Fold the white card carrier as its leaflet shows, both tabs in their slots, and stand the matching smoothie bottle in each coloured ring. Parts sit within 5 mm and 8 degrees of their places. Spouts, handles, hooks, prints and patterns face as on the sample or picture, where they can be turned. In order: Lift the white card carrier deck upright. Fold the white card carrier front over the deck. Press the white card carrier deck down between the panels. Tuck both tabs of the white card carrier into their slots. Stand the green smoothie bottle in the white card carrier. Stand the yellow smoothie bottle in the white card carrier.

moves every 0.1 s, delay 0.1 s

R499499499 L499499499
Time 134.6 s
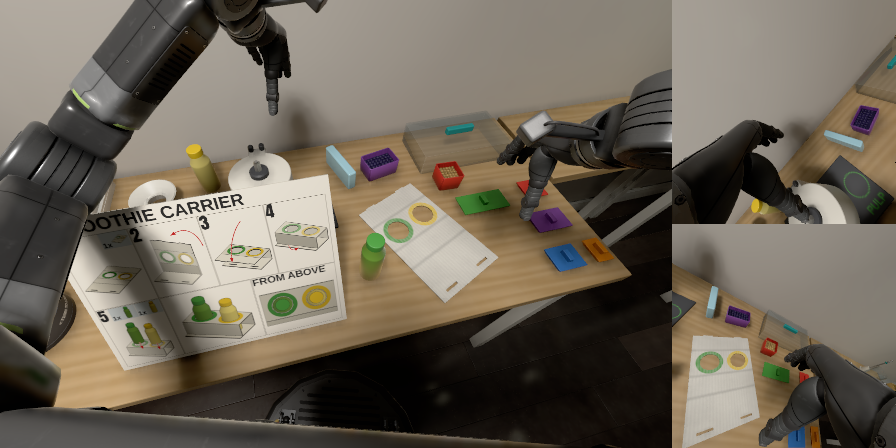C555 R573589334500600500506500600096t515488623i521606624m504606625r487607622l472604602e621506258 L475573377500600500493500400096t515512623i521394624m504394625r487393622l472396602e416564315

Lt507496501i500497499m500499500
Lt537474501i501491496m500491499r500496499
Lt558443487i503475486m500478495r499487495l497496497
Lt552417467i505469479m500461482r497472485l494491493
Lt513410453i505469475m500464479r495469480l490484486
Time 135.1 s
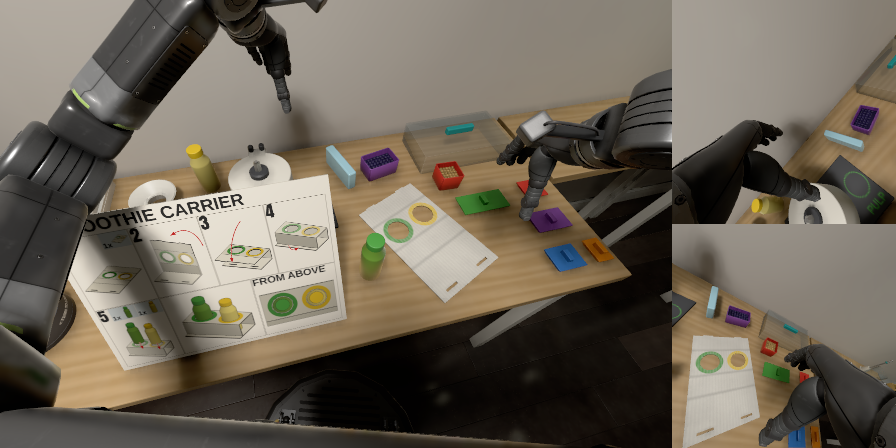C555 R573589334500600500506500600096t515488623i521606624m504606625r487607622l472604602e621506258 L475573377500600500494500400083t562478620i523380617m504379623r487385619l471395602e416564315

Lt487436462m500480487l491484485
Li501494493m500490491r498488488l493487486
Lt487489495i500499498l497494493
Lt495497498i500499498r500497497l499498498
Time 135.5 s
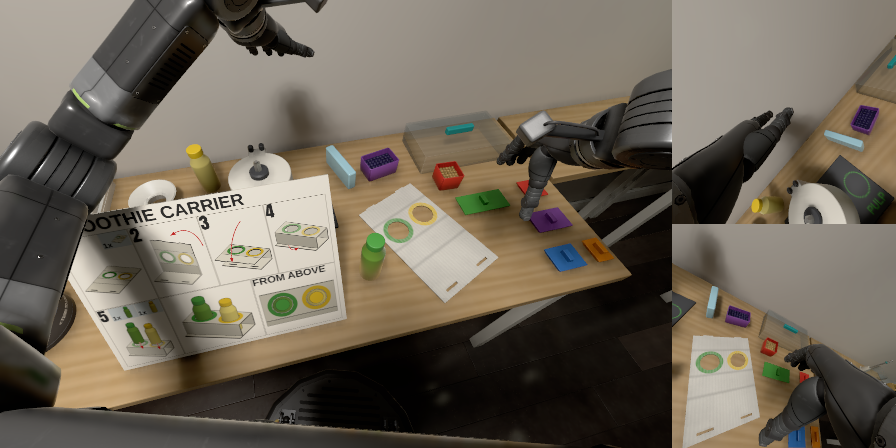C555 R573589334500600500506500600096t515488623i521606624m504606625r487607622l472604602e621506258 L475573377500600500494500400033t564402577i527356597m504350606r483358600l462381590e416564315

Lt504510505l504508508
Lt502509505l505509509
Lt517516505l502509508
Lt525518499l497515510
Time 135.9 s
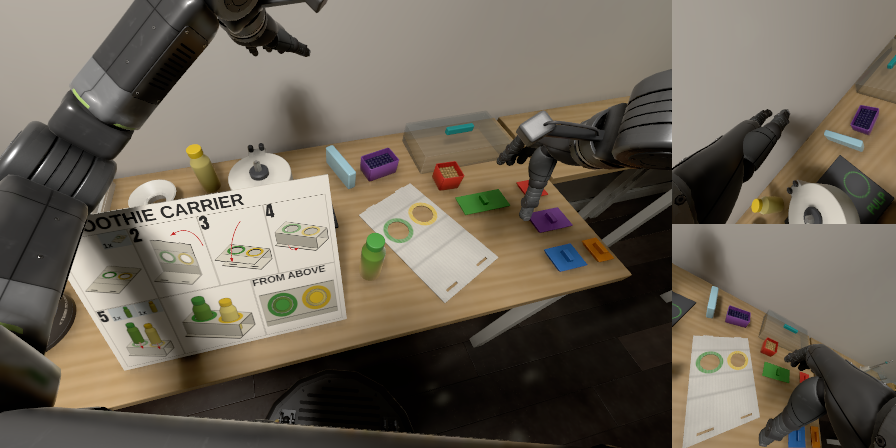C555 R573589334500600500506500600096t515488623i521606624m504606625r487607622l472604602e621506258 L475573377500600500493500400040t562407581i527355595m504347602r483355597l465387596e416564315

Lt526520498l493516509
Lt521519497l494517508
Lt517518495l495517506
Lt515520497l498517505
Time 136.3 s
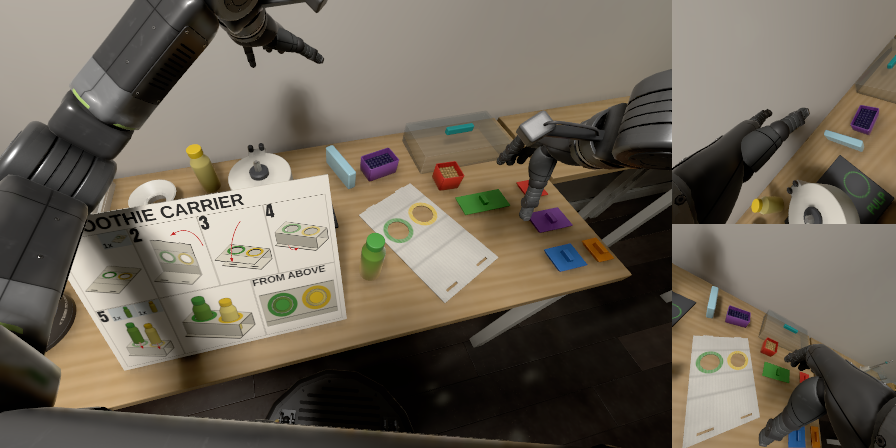C555 R573589334500600500506500600096t515488623i521606624m504606625r487607622l472604602e621506258 L475573377500600500493500400062t590428579i527355595m504347602r483355597l458405606e416564315

Lt511524501l501517504
Lt509526501l504516502
Lt507525499l505516501
Lt507525495l506516500
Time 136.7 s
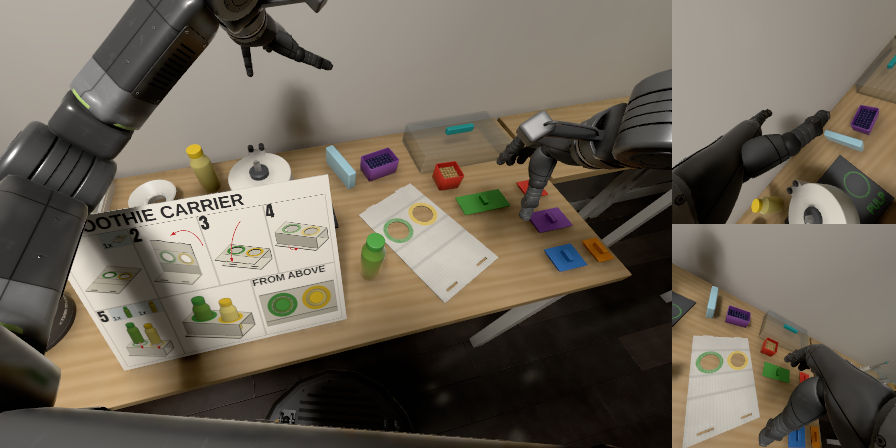C555 R573589334500600500506500600096t515488623i521606624m504606625r487607622l472604602e621506258 L475573377500600500493500400085t603452579i527355595m504347602r483355597l459424611e416564315

Lt506524493l506515498
Ll506515497
Ll505515496
L499498498l505514495
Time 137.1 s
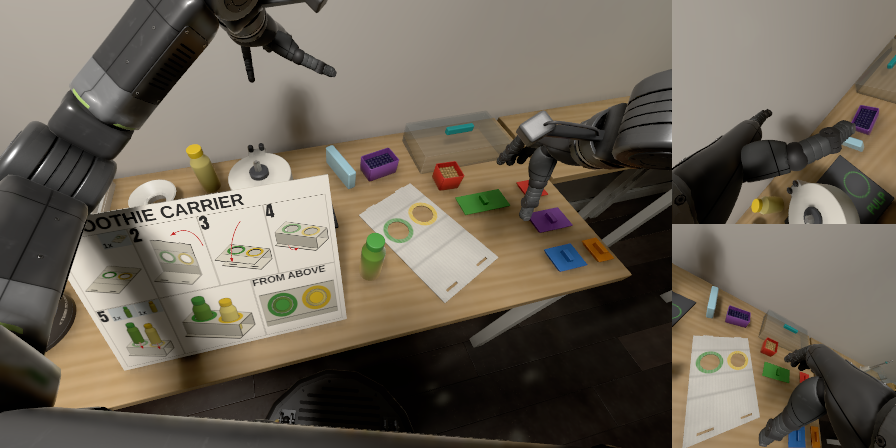C555 R573589334500600500506500600096t515488623i521606624m504606625r487607622l472604602e621506258 L475573377500600500493500400096t611481572i527355595m504347602r483355597l467445609e416564315

Ll505514494
Ll505513492
Ll505511492
Ll503507494
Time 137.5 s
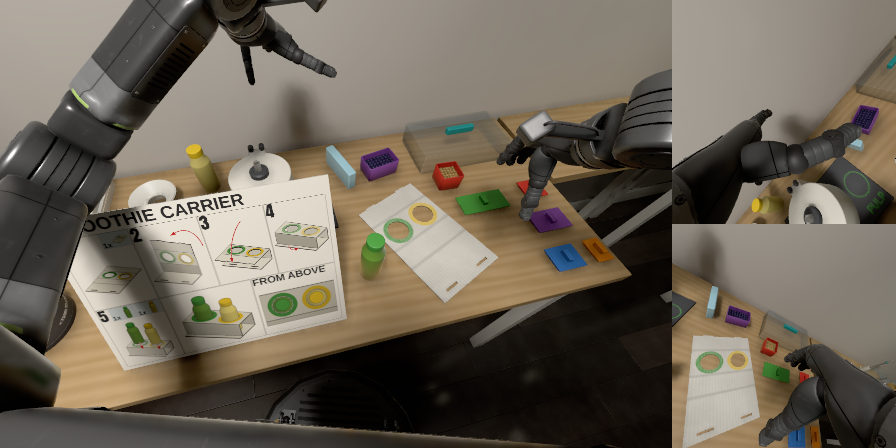C555 R573589334500600500506500600096t515488623i521606624m504606625r487607622l472604602e621506258 L475573377500600500494500400096t612483571i527355595m504347602r483355597l473461602e415564315

Ll502504495
Ri499500500m500491500r500498500 Ll501503495
Ri497500500m500470494r500475500l501490505
Ri495500500m501447474r501445484l504460505 Ll501502495
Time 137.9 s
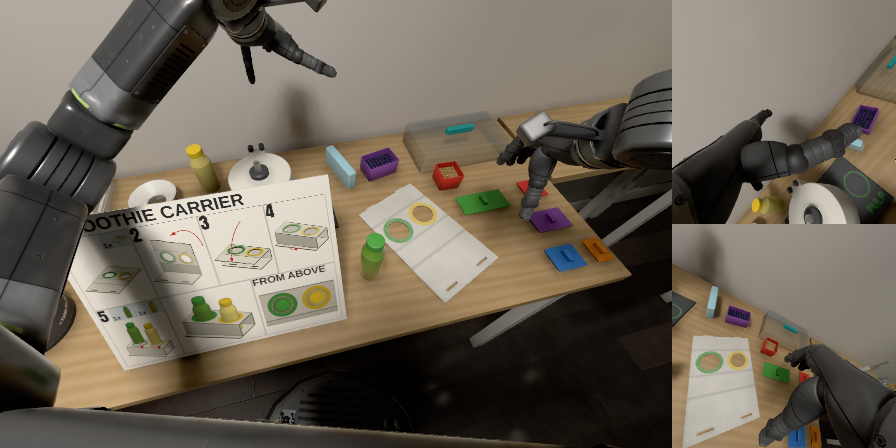C555 R573589334500600500506500600096t515488623i521606624m504605625r487606622l472604602e621506258 L475573377500600500494500400096t612483571i527355595m504347602r483355597l476468595e415564315

Ri495500500m502448453r502440459l507437484 Ll501502495
Rm502468456r503460446l506447458
Rr501486460l503474456 Ll501501495
Rr501498482l501496471 Ll501501495
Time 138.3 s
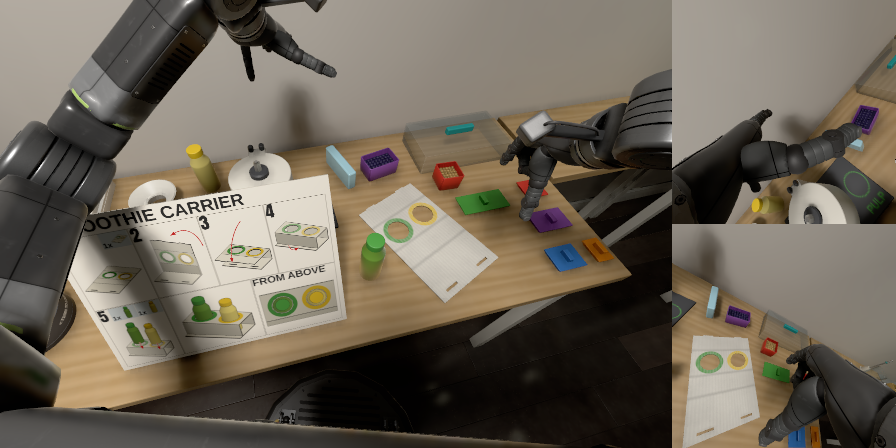C555 R573589334500600500507500600072t515488623i515605624m506544579r490541576l478538579e621506258 L475573377500600500494500400096t612483571i527355595m504347602r483355597l477471588e415564315

hold
Rm500500499r500500498l500500496 Ll500500495
Rr500500499l500500498 Ll500500495 B500499501
Ll500500495 B498494506
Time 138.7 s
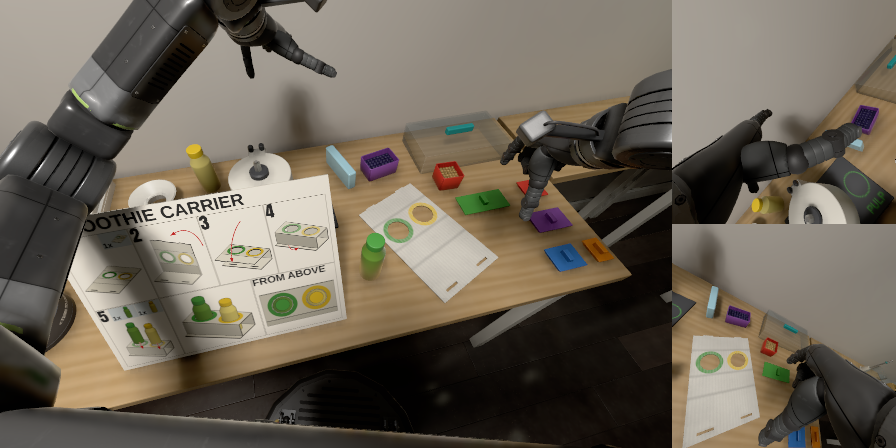C555 R573589334500600500507500600072t515488623i515605624m506544575r490540567l479539561e621506258 L475573377500600500493500400096t612483571i527355595m504347602r483355597l478472583e415564315

Ll500500495 B496487513
Ll500500495 B494479521
Ll500500495 B493471527
L503498498l500499495 B492464534
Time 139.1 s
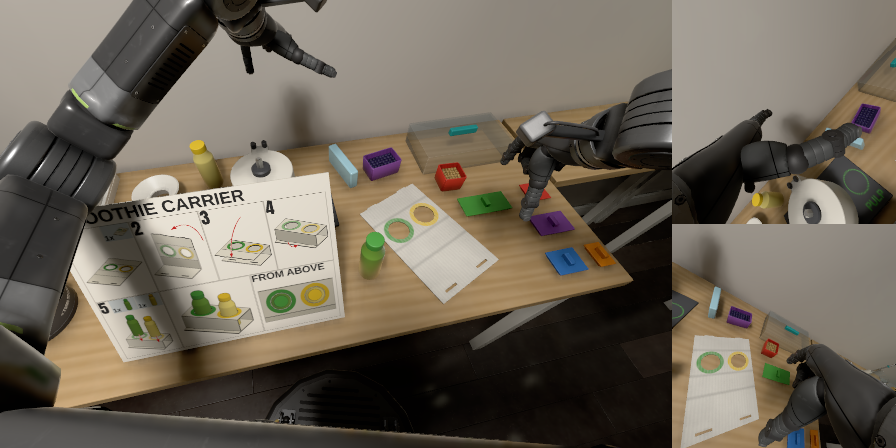C555 R573589334500600500507500600072t515488623i515605624m506544574r490540566l478539560e623506258 L475573377500600500494500400096t612483571i527355595m504347602r483355597l478472575e417564313

Ll500499496 B490458540
Ll500499496 B489452547
Ll500499496 B488447551
Ll500498496 B487442556
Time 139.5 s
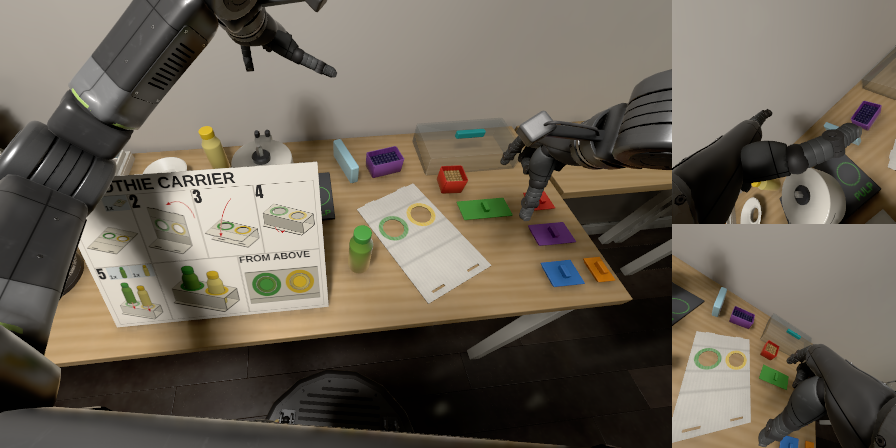C555 R573589334500600500507500600072t515488623i515605624m506544574r490540566l478539560e621506258 L475573377500600500493500400096t612483571i527355595m504347602r483355597l479471570e416564315

Ll499498496 B487439559
Ll499498496 B486436562
Ll499498496 B486434565
B486433566
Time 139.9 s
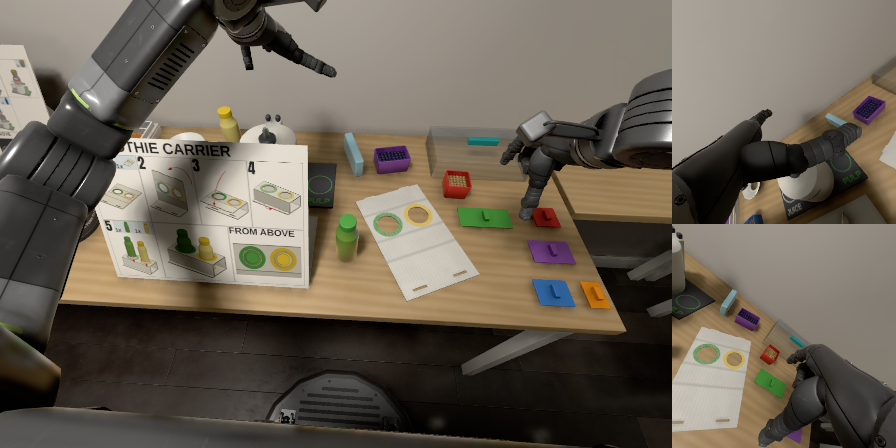C555 R573589334500600500507500600072t515488623i515605624m506544574r490540566l478539560e621506258 L475573377500600500493500400096t612483571i527355595m504347602r483355597l478468565e416564315

B486432566
B485432565
B485434563
B487438560
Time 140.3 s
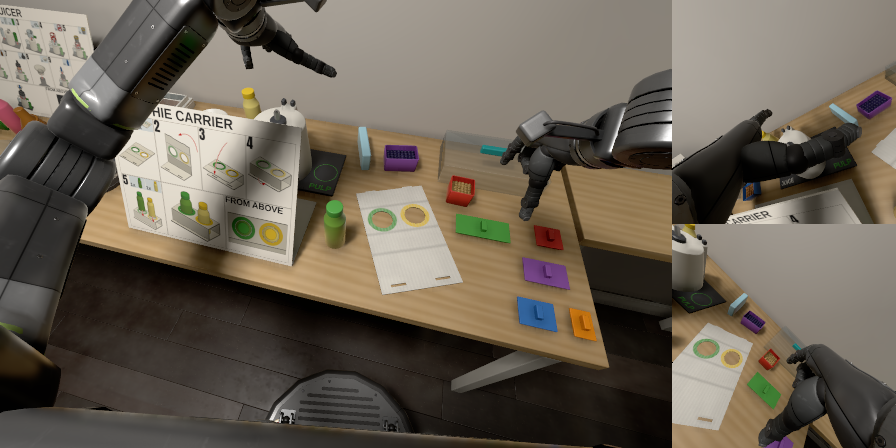C555 R573589334500600500507500600072t515488623i515605624m506544574r490540566l478539560e621506258 L475573377500600500493500400096t612483571i527355595m504347602r483355597l477467562e416564315

B487440558
L497500501 B488444555
B488450548
B490456543
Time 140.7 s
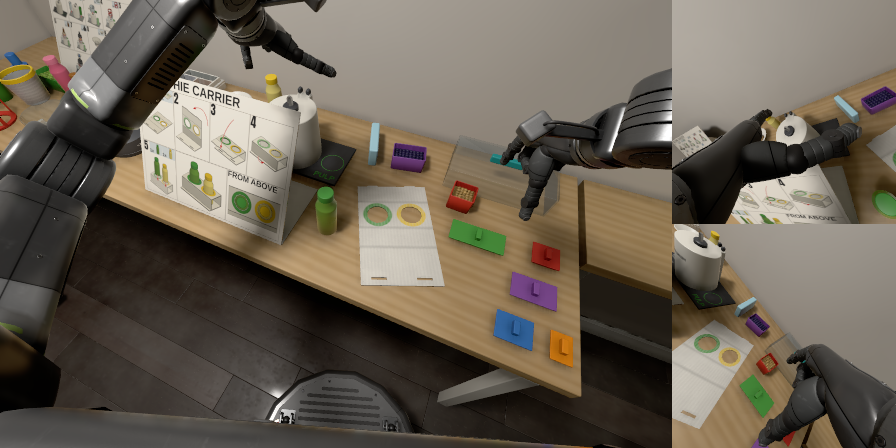C555 R573589334500600500506500600072t515488623i515605624m506544574r490540566l478539560e620506258 L475573377500600500494500400096t612483571i527355595m504347602r483355597l477467562e415564315

B491462537
B492468532
B493475524
B496483517
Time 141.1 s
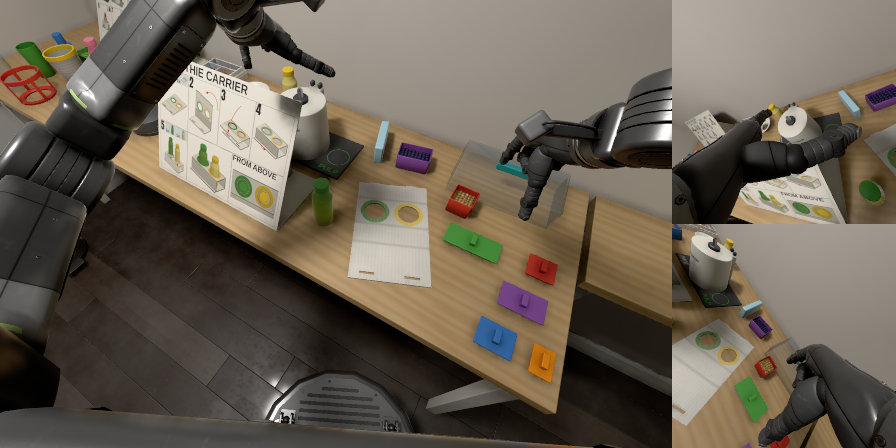C555 R572589334500600500506500600072t515488623i515605624m506544574r490540566l478539560e621506259 L474573377500600500494500400096t612483571i527355595m504347602r483355597l477467562e415564314

B498490509
hold
hold
hold
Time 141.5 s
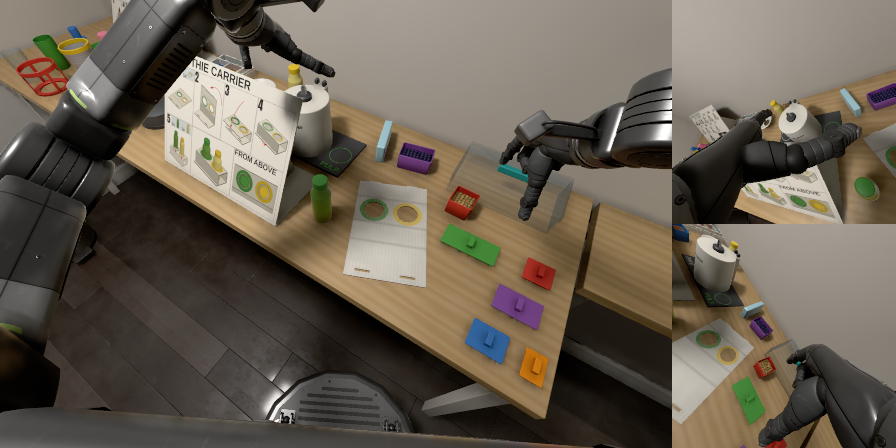C555 R572589334500600500506500600072t515488623i515605624m506544574r490540566l478539560e620505258 L474573377500600500493500400096t612483571i527355595m504347602r483355597l477467562e414564315

hold
hold
hold
L499499499
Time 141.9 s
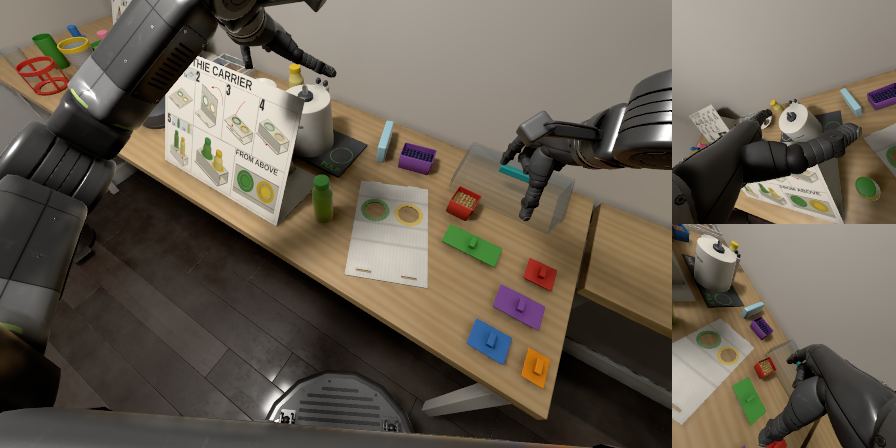C555 R573589334500600500506500600072t515488623i515605624m506544574r490540566l478539560e621506258 L475573377500600500494500400096t612483571i527355595m504347602r483355597l477467562e416564315

hold
hold
hold
hold
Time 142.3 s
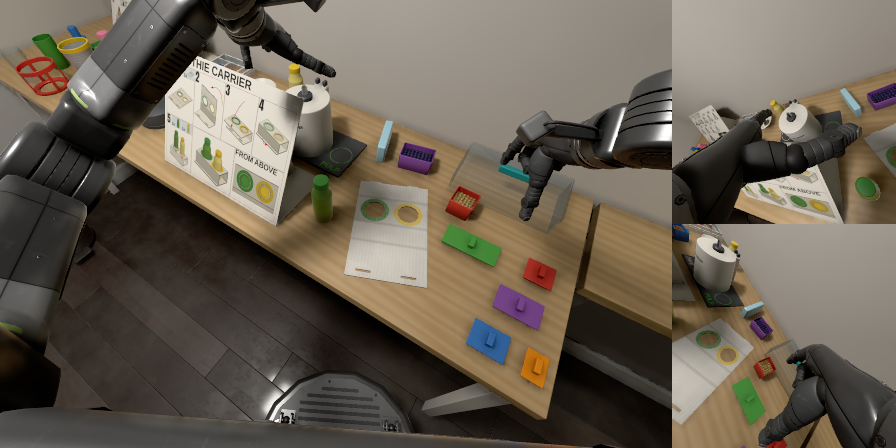C555 R573589334500600500506500600072t515488623i515605624m506544574r490540566l478539560e621506258 L474573377500600500493500400096t612483571i527355595m504347602r483355597l477467562e415564315

R500499499
R504498500500501500500
R511497500500502500500
R518495500501503499500
R524495500501504499500
